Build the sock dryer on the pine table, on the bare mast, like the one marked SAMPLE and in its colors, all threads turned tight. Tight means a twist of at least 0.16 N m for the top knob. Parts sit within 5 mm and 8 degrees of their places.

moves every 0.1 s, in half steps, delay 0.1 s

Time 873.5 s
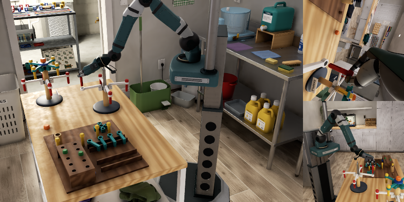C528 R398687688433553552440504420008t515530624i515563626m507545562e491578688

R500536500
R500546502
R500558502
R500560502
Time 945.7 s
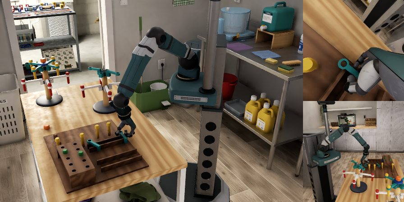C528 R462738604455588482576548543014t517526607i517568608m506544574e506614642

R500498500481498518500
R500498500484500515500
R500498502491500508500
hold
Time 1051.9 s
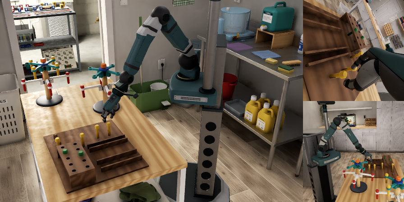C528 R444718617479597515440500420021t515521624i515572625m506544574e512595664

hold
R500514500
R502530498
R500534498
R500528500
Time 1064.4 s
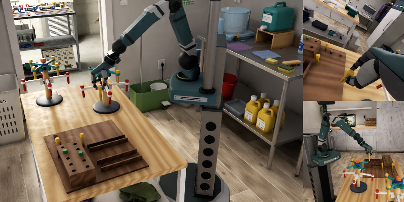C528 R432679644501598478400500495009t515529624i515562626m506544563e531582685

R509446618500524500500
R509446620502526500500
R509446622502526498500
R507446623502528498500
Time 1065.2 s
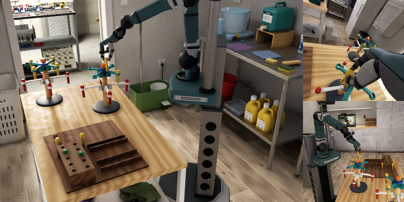C528 R436657692494598479406501533009t515529624i515562626m506544563e552579693

R509460622502528500500
R511474620500528498500
R509502612500526500500
R509530598502522500500
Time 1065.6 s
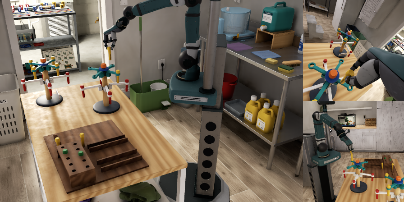C528 R438651714490598481414501551009t515529624i515562626m506544563e554579692

R505550566502514500500
R502554534
R502536514
R501512506500502500500
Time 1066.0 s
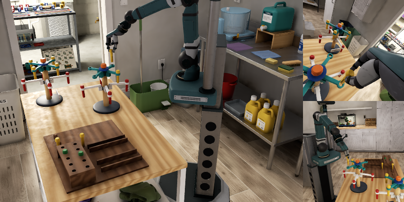C528 R439661723489598482417501556009t515529624i515562626m506544563e550579694

hold
R500500502
hold
hold
R502512502502498502500
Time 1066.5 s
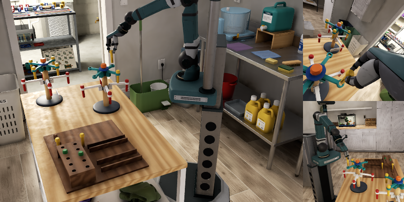C528 R439661723489598482417501556009t515529624i515562626m506544563e550579694

R502526502505498505500
R502534500
R500536500
R500546500500500500500
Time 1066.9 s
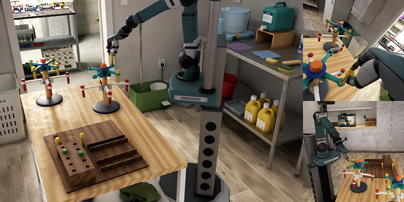C528 R439667723487598483417498555009t515529624i515562626m506544563e548579694

R502558500
R502560500
R502552500
R502532500
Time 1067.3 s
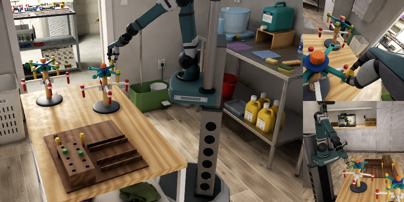C528 R440679723487598483417498555009t515529624i515562626m506544563e542580696

hold
hold
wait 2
Rt501506499i501493498m500501500
Rt500502500i500498500m500501500
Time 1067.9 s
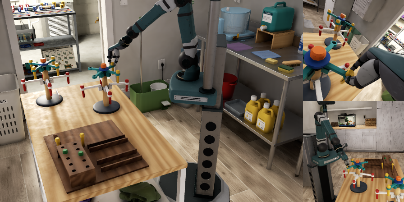C528 R440680723487598483417498555009t515529624i515562626m506544563e542580696

Rt500499500i500501500m500499500
Rt500497500i500503500m500499500
Rt500495500i500505500
Rt500491500i500510500m500501504
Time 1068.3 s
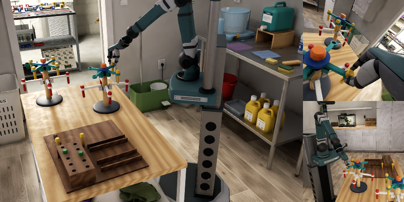C528 R440680723487598483417498555012t515527624i515565626m506544563e542580696

Rt500495500i500507500m500499504
Rm500500506
Ri500500499m500500506
Rm500500506
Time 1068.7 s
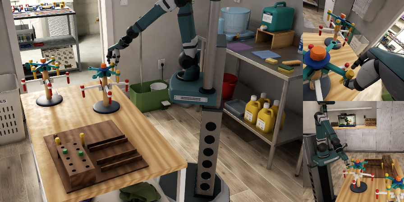C528 R440680723487598483417498555022t515521624i515573626m506544569e542580696

hold
Rm500500502
Rm500500501
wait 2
R500474500
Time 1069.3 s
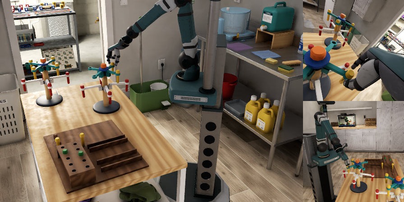C528 R440680723487598483417498555022t515521624i515572625m506543574e542580696

R500444500
R500420498
R498416490500498500500
R490438457498492502500
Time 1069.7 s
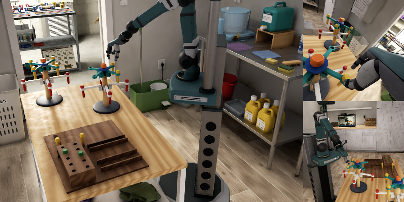C528 R440668723486598483417498555022t515521624i515572625m506543574e549579694

R484472418495486505500
R477504392493484505500
R475522382491482506500
R474534377490480504500
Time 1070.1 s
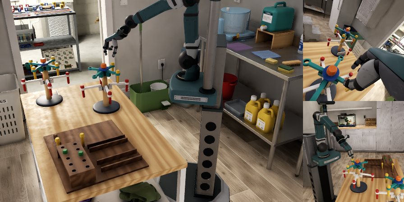C528 R436663706485597479412497547022t515521624i515572625m506543574e550579693

R475538370490480504500
R475540368491480506500
R475542366489480506500
R475544368489482504500
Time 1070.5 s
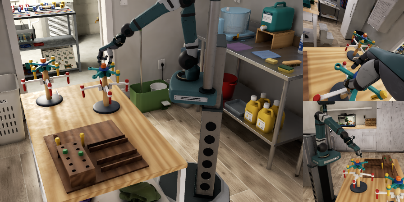C528 R431671681486595471406497534022t515521624i515572625m506543574e542580692

R475544368488484502500
R475542366488484502500
R475542368488484502500
R475542368488486502500
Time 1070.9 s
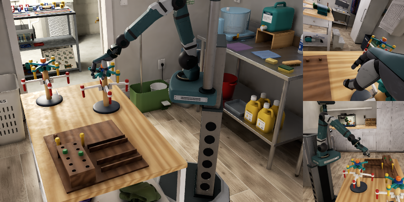C528 R425679654489592463403498523022t515521624i515572625m506543574e528583686

R475544368488486502500
R477544368488488502500
R477544370488490502500
R478546374488490500500
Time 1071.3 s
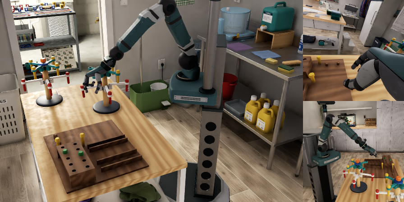C528 R420688628492589455401498514022t515521624i515572625m506543574e515589676

R477550378488492500500
R478558388488492500500
R483568401490494500500
R486580419492496499500
